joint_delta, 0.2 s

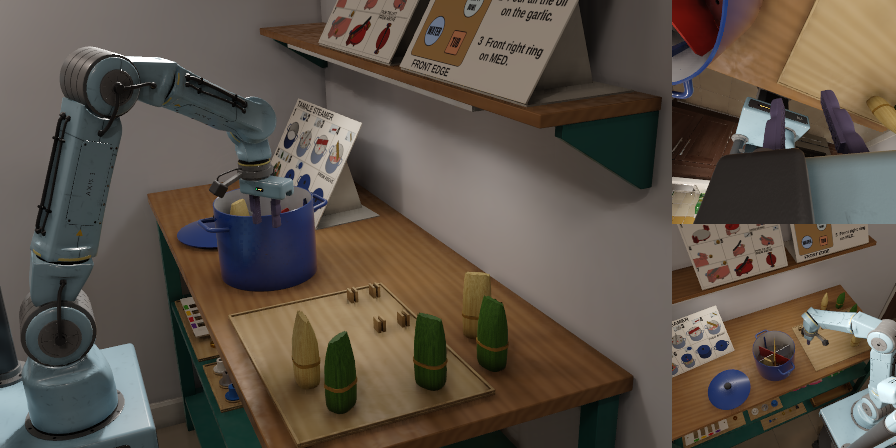R joints -2 14 23 107 -25 71 -29, 458 159 199, 0 1 -100, 60 -80 -1, 37. Torso joints 482. Camera 129 -1221 706, 31 88 -35, 93 -35 -5

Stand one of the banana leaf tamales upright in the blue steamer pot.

R568472473535518484417500
